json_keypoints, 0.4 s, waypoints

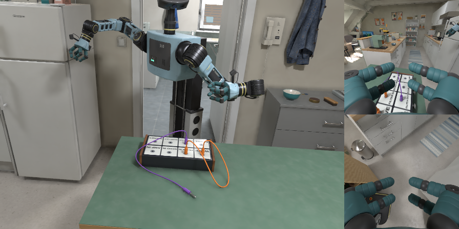R 449 -372 1172, 54 8 -84, 14 -99 0, 24, tips 19 -20 109, 19 20 109, -19 20 109, -19 -20 109. L 168 428 1172, 86 -50 -10, -50 -86 0, 23, tips 19 19 109, 19 -19 109, -19 -20 109, -19 19 109. Base. Camera 943 1149 1534, -58 -71 -41, -79 62 5
{"right": {"points": [384.2, -381.6, 1272.2, 446.1, -350.8, 1171.7, 452.1, -394.0, 1171.6], "thumb": [18.5, -19.8, 109.2], "index": [18.6, 19.9, 109.0], "middle": [-18.6, 20.1, 109.4], "ring": [-18.6, -19.8, 109.2]}, "left": {"points": [65.1, 488.6, 1183.3, 157.4, 409.9, 1171.7, 178.9, 446.7, 1171.6], "thumb": [18.6, 19.4, 109.3], "index": [18.6, -19.4, 109.1], "middle": [-18.6, -20.0, 109.2], "ring": [-18.6, 19.4, 109.4]}, "base": [0.0, 0.0, 0.000]}

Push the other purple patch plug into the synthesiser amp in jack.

{"right": {"points": [384.0, -381.8, 1308.7, 445.8, -350.8, 1208.2, 451.8, -394.4, 1208.1], "thumb": [18.5, -20.3, 109.6], "index": [18.6, 20.2, 109.1], "middle": [-18.6, 20.0, 109.5], "ring": [-18.6, -20.2, 109.6]}, "left": {"points": [64.9, 488.2, 1221.3, 157.2, 409.7, 1208.9, 178.6, 446.4, 1208.8], "thumb": [18.6, 19.5, 108.6], "index": [18.6, -20.1, 108.6], "middle": [-18.6, -19.9, 109.2], "ring": [-18.6, 19.4, 109.6]}}
